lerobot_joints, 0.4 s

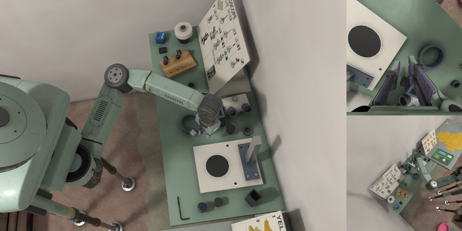R joints -86 103 84 102 76 96 109, 626 276 101, -6 1 -100, -80 59 5, 20. Torso joints 599. Base. Camera 708 -187 1295, -18 39 -90, 97 21 -10
{"j1.pos": -85.8, "j2.pos": 102.7, "j3.pos": 84.3, "j4.pos": 101.9, "j5.pos": 75.8, "j6.pos": 96.1, "j7.pos": 109.2, "grip.pos": 17, "t1.pos": 599.1, "forward.pos": 0.0, "left.pos": 0.0, "turn_left.pos": 0.0}

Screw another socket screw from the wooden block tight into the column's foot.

{"j1.pos": -94.0, "j2.pos": 102.8, "j3.pos": 84.4, "j4.pos": 101.8, "j5.pos": 75.2, "j6.pos": 95.4, "j7.pos": 100.1, "grip.pos": 17, "t1.pos": 599.1, "forward.pos": 0.0, "left.pos": -0.1, "turn_left.pos": 0.0}
